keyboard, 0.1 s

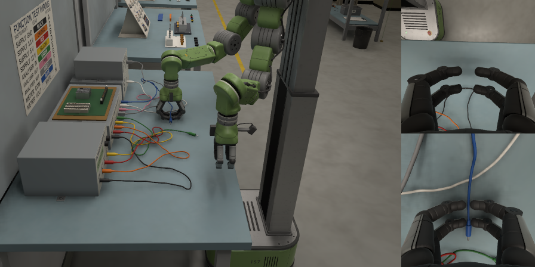R -90 785 1516, 0 100 0, 99 0 10, 6, tips 18 -11 130, 18 11 130, -18 12 130, -18 -11 130. L 104 695 1053, 0 100 1, 6 1 -100, 20, tips 18 18 131, 18 -18 130, -18 -19 130, -18 18 131. Base. Camera 781, 2 49 87, 100 -5 0

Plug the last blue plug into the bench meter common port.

R> x5 thumb 0 1 0 index 0 -2 1
